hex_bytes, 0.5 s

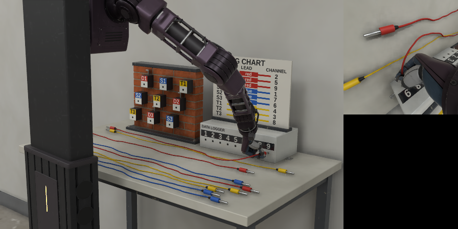R 322 527 1704, 79 59 17, -59 65 49, 0, tips 14 35 102, 15 41 103, 6 38 53, -8 35 47, -18 35 43. Base. Camera 561, 0 22 98, 100 0 0

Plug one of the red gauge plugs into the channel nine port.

76F7FE88A800800800FFF8008008008027ED7FA8008008008068147FC7FC80D801800800800
